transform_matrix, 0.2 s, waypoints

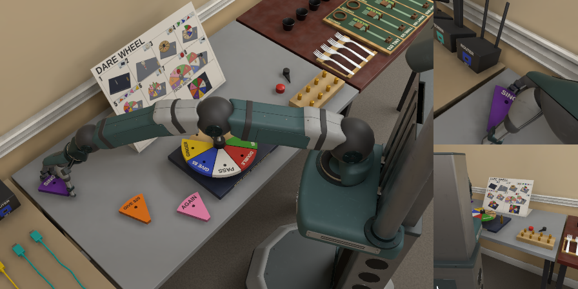R 841 194 14, 4 33 -94, 97 -22 -4, 71, tips 15 -12 123, 15 105 124, 7 44 74. Base. Camera 154 829 1224, 18 -59 -78, -96 -29 -1
matrix: 0.224 0.974 0.039 0.841 0.917 -0.224 0.330 0.194 0.331 -0.038 -0.943 0.014; gripper: 0.071; thumb: 0.015 -0.012 0.123; index: 0.015 0.105 0.124; middle: 0.007 0.044 0.074
base: 0.000 0.000 0.000

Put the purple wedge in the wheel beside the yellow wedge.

matrix: 0.215 0.976 0.039 0.841 0.921 -0.216 0.323 0.194 0.323 -0.034 -0.946 0.014; gripper: 0.050; thumb: 0.015 -0.004 0.125; index: 0.015 0.100 0.125; middle: 0.007 0.044 0.073
